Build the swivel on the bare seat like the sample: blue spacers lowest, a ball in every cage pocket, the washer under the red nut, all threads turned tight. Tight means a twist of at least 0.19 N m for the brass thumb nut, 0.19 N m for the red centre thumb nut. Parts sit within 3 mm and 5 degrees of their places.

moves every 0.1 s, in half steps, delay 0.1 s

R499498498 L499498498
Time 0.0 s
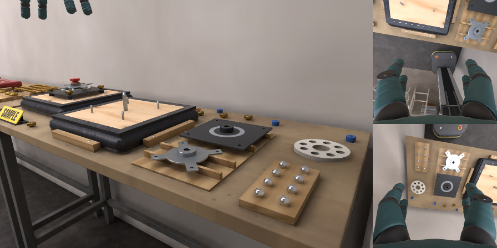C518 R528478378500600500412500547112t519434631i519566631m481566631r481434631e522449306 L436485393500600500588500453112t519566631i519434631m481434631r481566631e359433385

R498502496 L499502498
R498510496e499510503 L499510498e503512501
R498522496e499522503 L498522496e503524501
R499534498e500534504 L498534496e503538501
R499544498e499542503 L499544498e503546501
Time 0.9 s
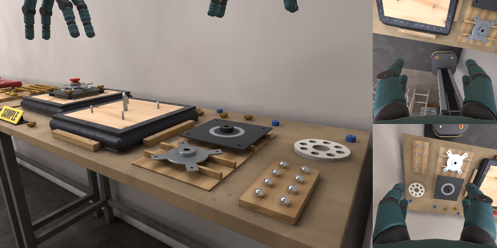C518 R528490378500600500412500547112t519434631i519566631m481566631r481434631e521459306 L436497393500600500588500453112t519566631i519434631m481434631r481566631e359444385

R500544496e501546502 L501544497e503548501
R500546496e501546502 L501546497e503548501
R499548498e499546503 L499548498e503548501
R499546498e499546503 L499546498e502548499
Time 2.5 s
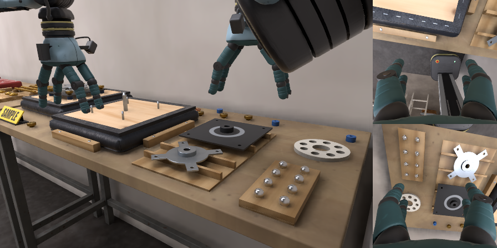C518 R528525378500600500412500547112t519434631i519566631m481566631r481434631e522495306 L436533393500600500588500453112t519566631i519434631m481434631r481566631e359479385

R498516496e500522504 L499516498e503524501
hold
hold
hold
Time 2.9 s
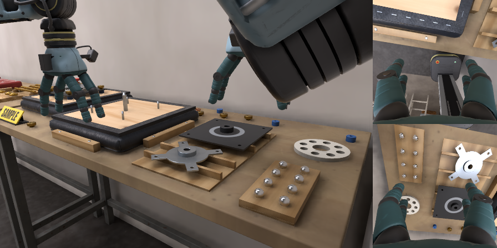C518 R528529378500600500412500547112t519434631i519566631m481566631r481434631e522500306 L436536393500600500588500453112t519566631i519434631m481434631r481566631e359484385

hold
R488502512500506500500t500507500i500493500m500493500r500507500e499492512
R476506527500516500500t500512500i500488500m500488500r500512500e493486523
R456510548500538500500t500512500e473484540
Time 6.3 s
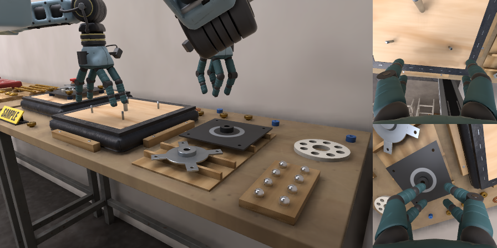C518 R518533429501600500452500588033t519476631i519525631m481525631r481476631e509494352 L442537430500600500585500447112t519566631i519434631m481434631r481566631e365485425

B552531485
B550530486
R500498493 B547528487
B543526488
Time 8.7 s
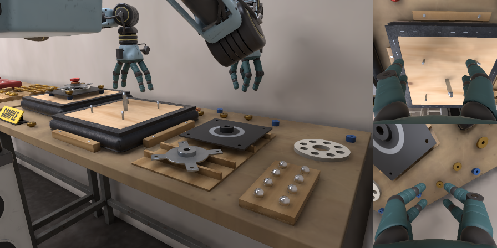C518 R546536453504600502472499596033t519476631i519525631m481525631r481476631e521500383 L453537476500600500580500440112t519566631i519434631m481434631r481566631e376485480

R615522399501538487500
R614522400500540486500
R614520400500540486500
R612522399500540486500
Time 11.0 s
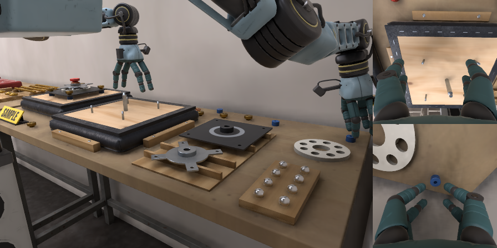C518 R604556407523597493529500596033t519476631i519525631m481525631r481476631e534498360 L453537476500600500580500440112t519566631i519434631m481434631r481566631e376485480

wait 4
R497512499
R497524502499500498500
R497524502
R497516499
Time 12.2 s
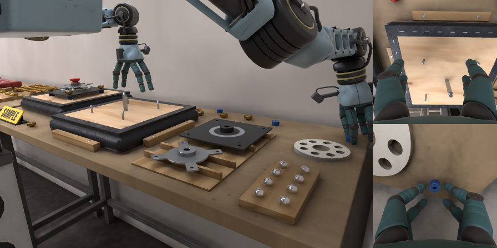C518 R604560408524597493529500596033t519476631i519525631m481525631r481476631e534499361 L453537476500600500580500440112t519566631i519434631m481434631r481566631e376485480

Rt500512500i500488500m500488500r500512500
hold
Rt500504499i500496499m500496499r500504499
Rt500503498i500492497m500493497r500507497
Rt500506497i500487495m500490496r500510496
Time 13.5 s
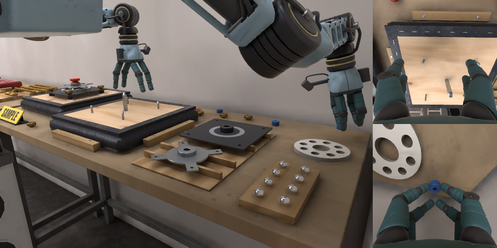C518 R593550410525597493529500596017t519484630i519517631m481509629r481491629e531505352 L453537476500600500580500440112t519566631i519434631m481434631r481566631e376485480

R358474520t500508497i500486495m500495497r500505497
R355478519t500509496i500485494m500494497r500506497
R355480519t500510497i500484494
R355480519t500509497
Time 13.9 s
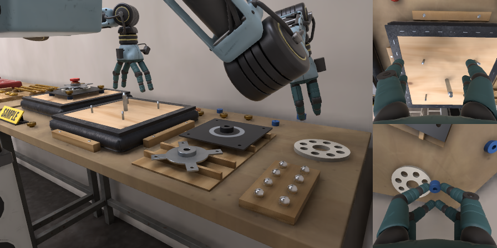C518 R570546413525597493529499596017t519484630i519517631m481507627r481494627e526510349 L453537476500600500580500440112t519566631i519434631m481434631r481566631e376485480

R355480522m500495498r500505498e483512504
R355478522e526478499
R355478519e555452506
R356482516e562440523
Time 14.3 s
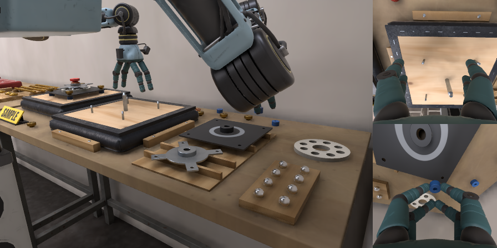C518 R544542417525597493529499596016t519484630i519517631m481507627r481494627e523512348 L453537476500600500580500440112t519566631i519434631m481434631r481566631e376484480

R356482516501502504500e553440546
R356482516e541444567
R356480516e524448585
R356480516e507452599
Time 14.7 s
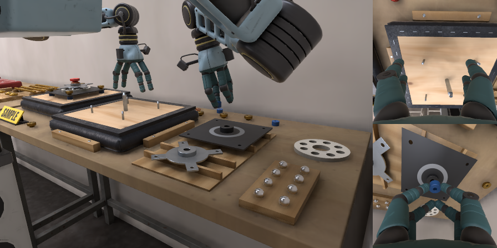C518 R518539421525597493529499596016t519484630i519517631m481507627r481494627e533502355 L453537476500600500580500440112t519566631i519434631m481434631r481566631e376485480

R358478515e490456609
R357480518e473462613
R357480518e455466615
R355482519e444458616
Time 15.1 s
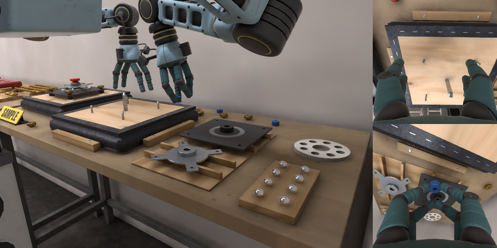C518 R492535424525597493529499596016t519484630i519517631m481507627r481494627e532494374 L453537476500600500580500440112t519566631i519434631m481434631r481566631e377485480

R357486518499500503500e434444616
R370502516e432440602
R394522512e438448579
R428534508e456460552
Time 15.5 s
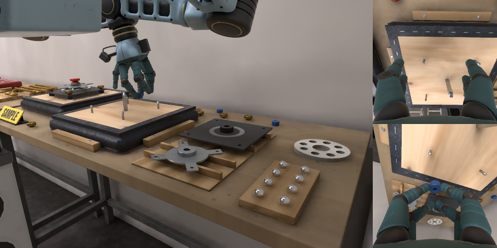C518 R467533428525597493529500596016t519484630i519517631m481507627r481494627e520486395 L453537476500600500580500440112t519566631i519434631m481434631r481566631e376484480

R463538503e476470529
R488532501e493480512
Re501486504
hold
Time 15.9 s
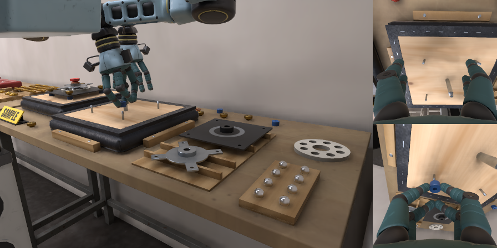C518 R458540429524597493529500596016t519484630i519517631m481507627r481494627e514479403 L453537476500600500580500440112t519566631i519434631m481434631r481566631e377485480

Rt500506499i500489496m500499500r500501500
Rt500503500i500493498m500503502r500496502
hold
Rt500504499
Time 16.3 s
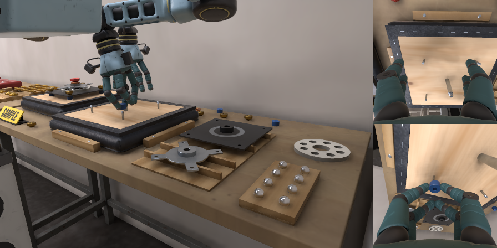C518 R457540429524597493529500596017t519483631i519517631m481507628r481493628e514479403 L453537476500600500580500440112t519566631i519434631m481434631r481566631e376485480

R502500496r500499500
R504500495
hold
hold
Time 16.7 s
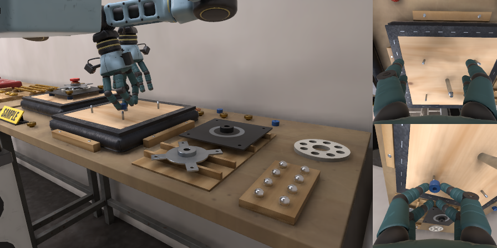C518 R458540429524597493529500596018t519483631i519517631m481509629r481491629e515479402 L453537476500600500580500440112t519566631i519434631m481434631r481566631e376485480

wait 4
R499500496
R498502494
R497506495
R498510497
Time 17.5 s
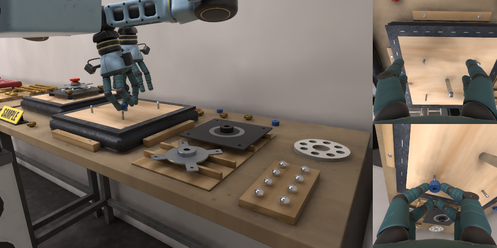C518 R458541428524597493529500596018t519483631i519517631m481509629r481491629e514479402 L453537476500600500580500440112t519566631i519434631m481434631r481566631e376485480

R501512497
R501512497
R501512497
R501512497
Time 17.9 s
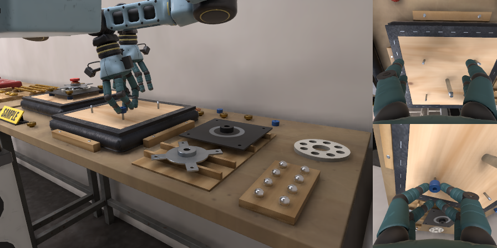C518 R458543428524597493529500596018t519483631i519517631m481509629r481491629e514480402 L453537476500600500580500440112t519566631i519434631m481434631r481566631e376485480

R501512497
R501512497
R501514497
R501514497
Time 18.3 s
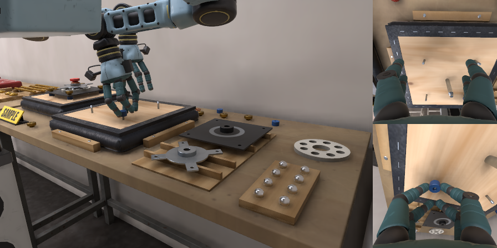C518 R458545428524597493529500596018t519483631i519517631m481509629r481491629e514481402 L453537476500600500580500440112t519566631i519434631m481434631r481566631e376485480

R501512497
R501512497
R501510497
R501508497
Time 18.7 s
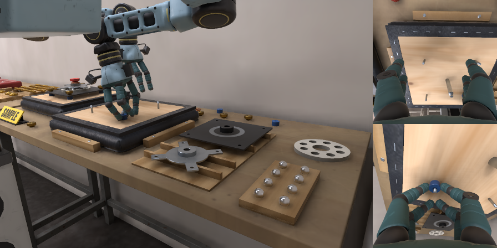C518 R458548428524597493529500596018t519483631i519517631m481509629r481491629e513482402 L453537476500600500580500440112t519566631i519434631m481434631r481566631e376485480

Rt500505498
Rt500506498i500491497m500498499r500502499
Rt500507497i500489496m500497498r500504498
Rt500508497i500487495m500495497r500505498
Rt500509497i500486495m500495498r500506498
Rt500508497m500495498r500505498 Lt500498500i500503500m500503500r500497500
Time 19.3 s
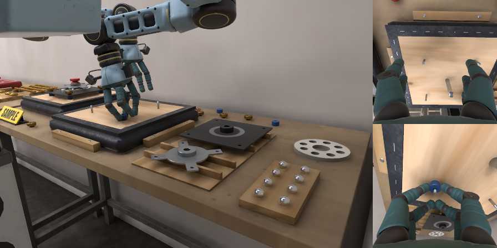C518 R457548429523597493529500596017t519484630i519517631m481507628r481493627e513482402 L453537476500600500580500440112t519566631i519434631m481434631r481566631e376485480

Rt500504499i500494498m500498499r500502499 L504500499t500488500i500512500m500512500r500488500
R502502496t500499500i500501500m500501500r500499500 L507500503t500488500i500512500m500512500r500488500
Rt500497500i500503500m500503500r500496500 L513502508t500489500i500511500m500511500r500489500
R502500496t500495500i500505500m500505500r500494500 L517504510t500489500i500511500m500511500r500489500
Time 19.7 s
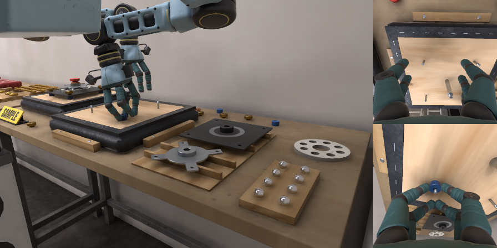C518 R457548428523597493529500596018t519483630i519518631m481508628r481493628e514482402 L453537477500600500580500440095t519555631i519444631m481444631r481556631e377485480

R503488498499500498500t500491501i500508501m500512502r500488502 L523506516t500489500i500511500m500511500r500489500
R507470500t500490501i500509501m500513503r500487503 L528508520t500489500i500511500m500511500r500489500
R534460503500504500500t500495501i500505501m500511503r500489503 L534510525t500489500i500511500m500511500r500489500
R572460509501512502500t500499500i500501500m500508502r500492502 L538510530t500489500i500511500m500511500r500489500
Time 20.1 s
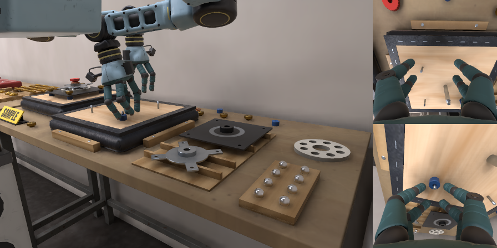C518 R458545429524597493530500596035t519474631i519525631m481518630r481482629e514481402 L458538480500600499580500440071t519543631i519456631m481456631r481544631e381485480

R609472515502528503500t500502500 L544512533t500489500i500511500m500511500r500489500
R631484517503542505500 L547512536t500488500i500511500m500511500r500489500
R640498520505552507500e579484424 L548512538t500495500i500512500m500512500r500488500
R643504521506558508500r500499500e569486421 L546512539t500494500i500505500m500505500r500495500
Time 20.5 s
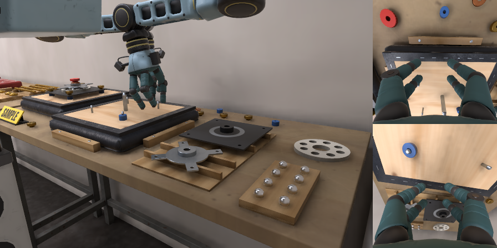C518 R478541432519598490547500588034t519475631i519525631m481524631r481476631e526478394 L466541487499600499580500440045t519529631i519468632m481468632r481532632e389486480

R643506521507560507500e559488423 L546514539i500506500m500506500r500494500
R643508518509562506500 L546516539t500494498i500507498m500507498r500493498
R642508519509562506500 L546516539t500498500i500502500m500502500r500498500
R642510519511562505500 L545518537502502499500i500501500m500501500r500499500
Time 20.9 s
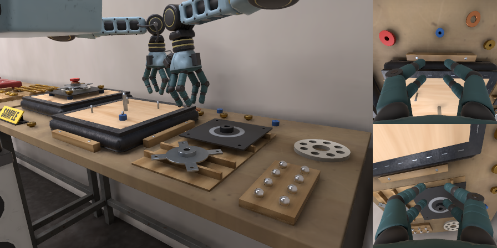C518 R504542436509599489577500564034t519476631i519525631m481524631r481476631e538476379 L474544495499600499580500440032t519524631i519476631m481476631r481524631e398485479

R643510521509562503500 L541520535
R642510519511562502500 L539524532
R642510519513560501500 L530528526
R642510519513560501500e504496492 L522530519
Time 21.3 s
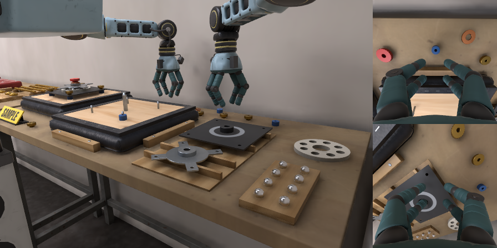C518 R530544440502600492596500529034t519476631i519525631m481524631r481476631e542476370 L482548501499600499580500440033t519524631i519475631m481475631r481525631e409484476

R638514517512556499500 L511530509
R634520515511550498500 L503530501
R613532505508536497500 L495526493
R584546496505522497500 L492522491
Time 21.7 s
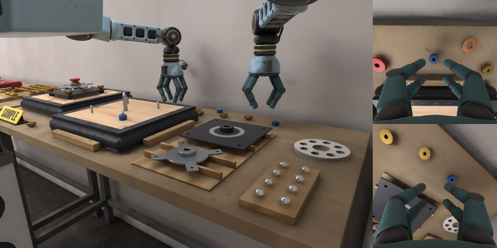C518 R559548443500600499600500492033t519476631i519525631m481524631r481476631e542476371 L485554503500600500580500440033t519524631i519475631m481475631r481525631e415486473

R547550487 L492516491
R519544485 L494512495
R499528488 L495506496
hold
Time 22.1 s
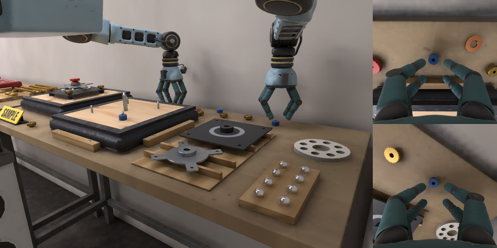C518 R565556441500600500599500488033t519476631i519525631m481524631r481476631e540479372 L484557502500600500580500440033t519524631i519475631m481475631r481525631e414487473

hold
hold
hold
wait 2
R494498499 L496496498
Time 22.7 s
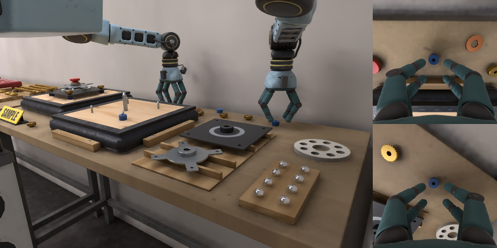C518 R565557441501600500599499488033t519476631i519525631m481524631r481476631e540480371 L484557502500600500580500440033t519524631i519475631m481475631r481525631e414487473

L495496496
R494498499
hold
R497498499
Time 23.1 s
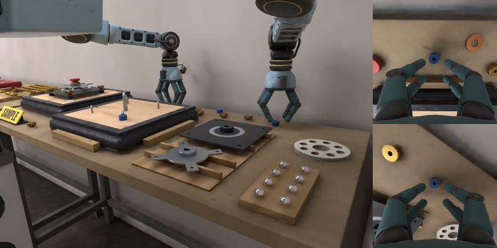C518 R564557441501600500599499488033t519476631i519525631m481524631r481476631e540480371 L483557501500600500580500440033t519524631i519475631m481475631r481525631e413487473

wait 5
R498512497 L496512501
R498526497501502502500 L495524503502500499500
R498528497 L495526503
R497518499 L497518502
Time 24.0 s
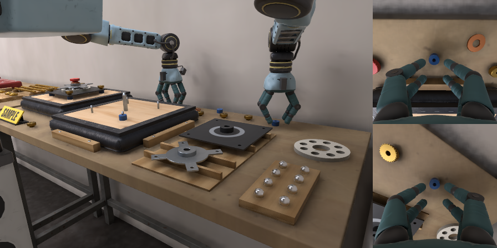C518 R564560441500600500599500488033t519476631i519525631m481524631r481476631e539482372 L483560502500600500580500440033t519524631i519475631m481475631r481525631e414488472

R497508499 L497510499
hold
hold
hold
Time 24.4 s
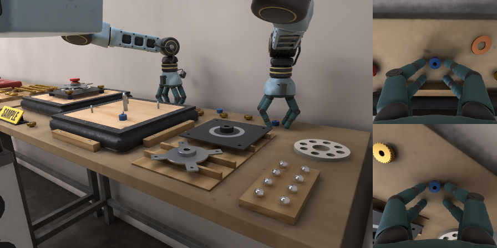C518 R564562441500600500599500488033t519476631i519525631m481524631r481476631e539482372 L483562502500600500580500440033t519524631i519475631m481475631r481525631e415488472

Rt500512500i500488500m500488500r500511500 Lt500488500i500512500m500512500r500488500
Lt500496499i500505499m500505499r500495499
Rt500508500i500491500m500492500r500508500 Lt500492497i500512496m500512496r500488496
Rt500503498i500494498m500494498r500505498 Lt500488495i500518493m500518493r500482493
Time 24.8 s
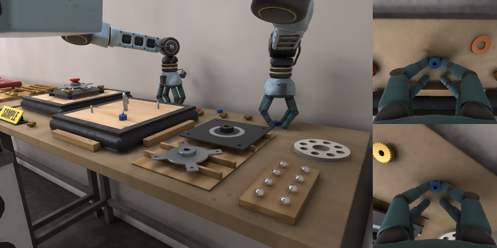C518 R564562441500600500599500488017t518484632i519518632m481515631r481484631e539482372 L483562502500600500580500440021t519518631i519481631m481481631r481519631e415488472

Rt500506497i500488495m500491496r500509496
Rt500510495i500483492m500486493r500514494 Li500515495
R496488498i500484493 L496486498m500505499r500495499
R495468496t500511496i500484494 L496468498
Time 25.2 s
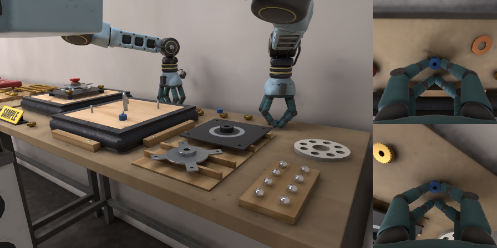C518 R564562441500600500599500488015t519485630i519516631m481506627r481493627e539482372 L483562502500600500580500440016t519515630i519484630m481494627r481506627e415488472

R475448495m500494498 L493438490t500491497i500516494
R440436490e522472468 L487408477498498501500
R403432489e521470464 L476394451
R375438484498498501500 L463398421
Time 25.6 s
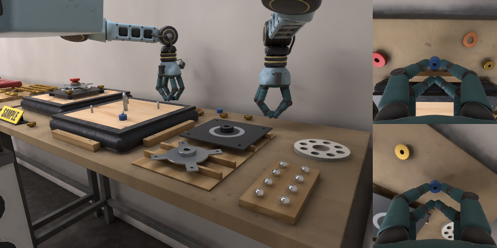C518 R558553440501600501599500488015t519485630i519516631m481506627r481493627e542479368 L482550500500600501580500440016t519516630i519484630m481494627r481506627e410486475

R361444481 L451418393
R357452482 L444442376e440510512
R357456482 L440462367
R357458482 L438474363
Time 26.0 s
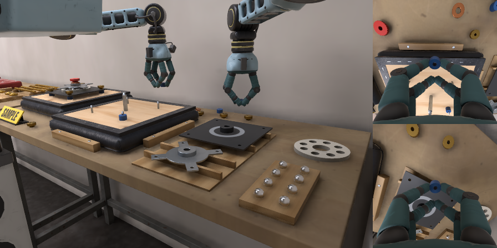C518 R534543437501600500599499489015t519485630i519517631m481506628r481493627e544476362 L474536480501600501580500440016t519516630i519484630m481494628r481506627e398484480

R367460482e496494522 L438478360
R382464484 L437480359
R406472487 L440482359e492508498
R431480491 L438484360e503498501
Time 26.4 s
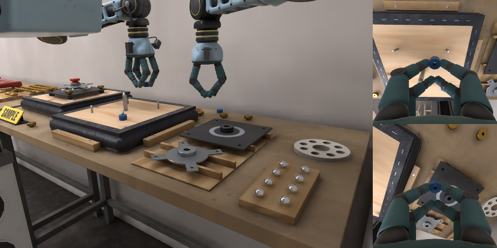C518 R511536434501600500599499489015t519485630i519517631m481506628r481493627e544475365 L463532455501600501580500440016t519516630i519484630m481494628r481506627e391487479

R458488495 L442492370e515488504
R479494497 L450502384e523492501
L461514411e520508494
L474520440e513516491
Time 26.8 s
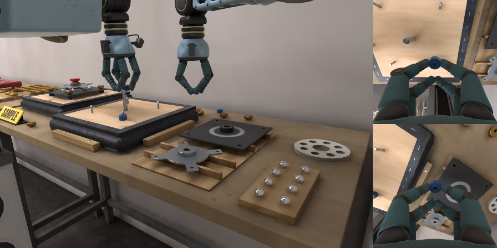C518 R503534434500600500599500488015t519485630i519517631m481506628r481493627e543475368 L453531433500600501580500440016t519516630i519484630m481494628r481506627e393486480

L485520467
L494512485
hold
hold
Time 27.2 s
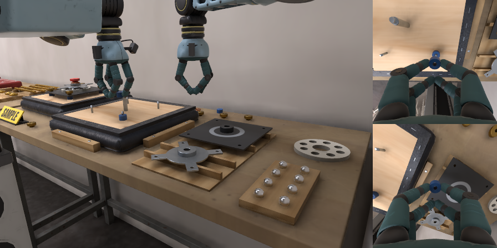C518 R503534434500600500599500489015t519485630i519517631m481506628r481493627e543475369 L451534427500600500580500440016t519516630i519484630m481494628r481506627e395489478

Ri500483493
hold
hold
hold
R499500498 L499502498
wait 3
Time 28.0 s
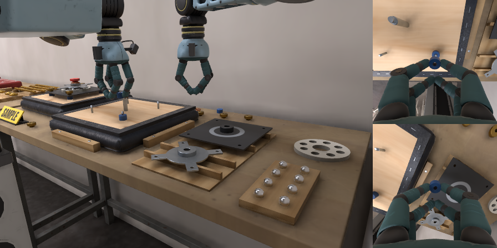C518 R504534434500600500599500489015t519485630i519516631m481506628r481493627e543475368 L451534427500600500580500440016t519516630i519484630m481494628r481506627e395489478

B500501500
B500508500
B499522499
B499537499
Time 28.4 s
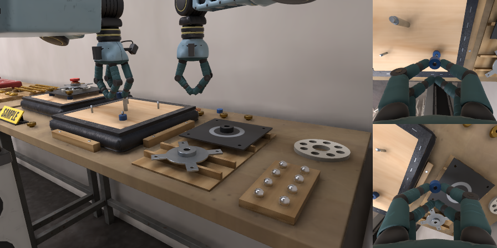C518 R503534434499600500599501488015t519485630i519516631m481506628r481493627e542475369 L450534428499600500580501440016t519516630i519484630m481494628r481506627e394489479

B499548499
B498552499
L497500502499500498500 B498551499
L504498495 B499545499
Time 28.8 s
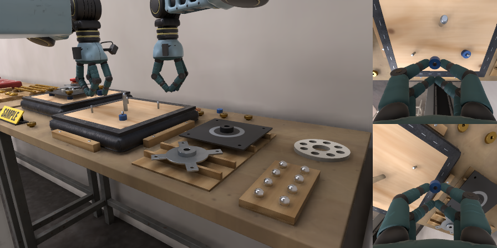C518 R484534447500600499599500488015t519485630i519516631m481506628r481493627e526475380 L431534441500600500580500440016t519516630i519484630m481494628r481506627e378489490

R507500493 B499534499
B499519500
hold
hold
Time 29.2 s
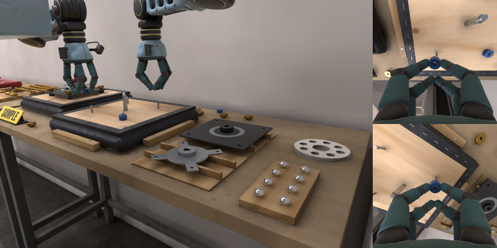C518 R474534455500600499599500488015t519485630i519516631m481506628r481493627e513475388 L421534449501600499580499440016t519516630i519484630m481494628r481506627e366489499

hold
hold
hold
hold
